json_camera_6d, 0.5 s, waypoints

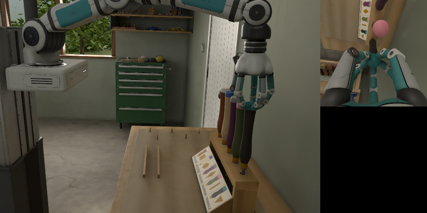R 263 -7 807, 1 96 27, 75 17 -64, 27, tips 0 -22 145, 22 -5 145, 12 18 145, -13 17 145, -20 -7 145. Base. Camera 1418, 3 -96 -27
{"arm": {"position": [0.263, -0.007, 0.807], "rotation": [0.659, -0.213, 0.721, 0.752, 0.168, -0.637], "gripper": 0.027, "thumb": [0.000, -0.022, 0.145], "index": [0.022, -0.005, 0.145], "middle": [0.012, 0.018, 0.145], "ring": [-0.013, 0.017, 0.145], "little": [-0.020, -0.007, 0.145]}, "base": [0.000, 0.000, 0.000]}

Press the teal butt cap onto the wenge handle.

{"arm": {"position": [0.263, 0.012, 0.811], "rotation": [0.659, -0.214, 0.721, 0.752, 0.165, -0.638], "gripper": 0.013, "thumb": [0.000, 0.003, 0.130], "index": [-0.014, 0.004, 0.119], "middle": [-0.009, -0.012, 0.119], "ring": [0.009, -0.012, 0.118], "little": [0.015, 0.004, 0.118]}, "base": [0.000, 0.000, 0.000]}
